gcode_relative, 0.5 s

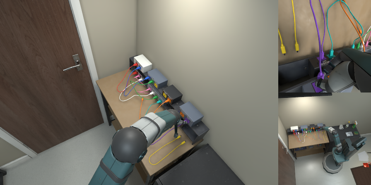R 232 -635 160, -34 -79 -51, 77 8 -64, 1, tips 17 35 124, 17 58 126, 7 45 62. Base. Camera -18 -142 977, 54 -35 -76, -52 -86 3

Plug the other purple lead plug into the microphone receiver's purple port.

G91 G1 X0.8 Y-2.6 Z0.1 A0.0 B0.0 C0.0 S0.0
